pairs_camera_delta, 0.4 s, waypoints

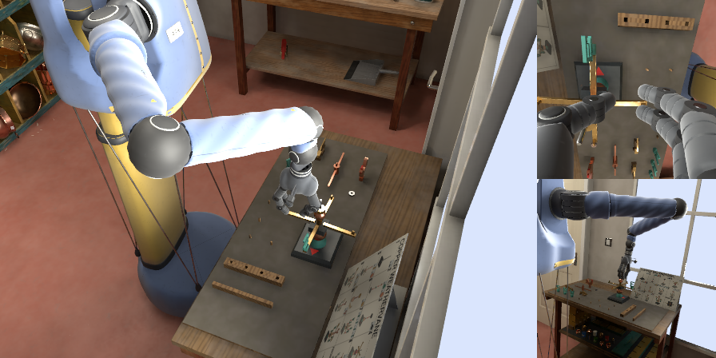R 82 89 1545, -3 63 78, -91 -34 23, 28, tips 0 -26 176, 15 24 178, -15 25 178. Base. Camera 1413, -3 -70 -72

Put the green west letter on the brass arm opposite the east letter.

position x=-43 y=-79 z=+142 rotation rx=-1.1 ry=-0.5 rz=-0.2 grip=-1 thumb thumb_x=+0 thumb_y=+0 thumb_z=+0 index index_x=+0 index_y=-1 index_z=+0 middle middle_x=+0 middle_y=+0 middle_z=+0 | base forward=+0 left=+0 turn_left=+0.0
